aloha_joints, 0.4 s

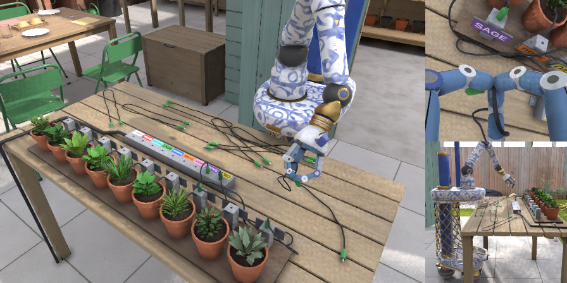R joints -34 28 10 121 -92 36 -143, 518 240 159, 68 -9 -73, -8 -100 5, 0, tips 0 -12 132, 6 2 133, -5 3 134. Torso joints 560. Base. Camera 1145 458 736, -64 -49 -58, -60 80 -1
[-0.596, 0.494, 0.169, 2.109, -1.609, 0.623, -2.503, 0.00, 0.000, -0.012, 0.132, 0.006, 0.002, 0.133, -0.005, 0.003, 0.134, 0.560, 0.000, 0.000, 0.000]

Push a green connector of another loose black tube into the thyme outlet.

[-0.645, 0.513, 0.123, 2.114, -1.789, 0.712, -2.690, 0.00, 0.000, -0.008, 0.130, -0.003, -0.002, 0.126, 0.004, -0.002, 0.126, 0.560, 0.000, 0.000, 0.000]
